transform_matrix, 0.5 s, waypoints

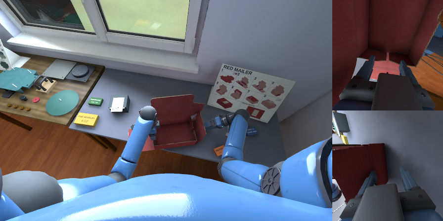R 440 -259 61, 3 73 -68, 15 -67 -72, 67. L 412 65 86, 0 0 -100, -100 -8 0, 71. Base. Head -2 59. Camera 93 -3 867, 51 -2 -86, -4 -100 0
right matrix: 0.988 0.150 0.027 0.440 0.083 -0.675 0.733 -0.259 0.128 -0.722 -0.679 0.061; gripper: 0.067
left matrix: 0.083 -0.997 0.002 0.412 -0.997 -0.083 0.000 0.065 0.001 -0.002 -1.000 0.086; gripper: 0.071
base: 0.000 0.000 0.000
head: -0.040 1.035

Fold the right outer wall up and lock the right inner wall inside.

right matrix: 0.986 0.155 0.063 0.435 0.086 -0.794 0.602 -0.200 0.144 -0.588 -0.796 0.083; gripper: 0.068
left matrix: 0.083 -0.996 -0.016 0.413 -0.997 -0.083 -0.001 0.066 -0.001 0.016 -1.000 0.075; gripper: 0.072
base: 0.000 0.000 -0.001
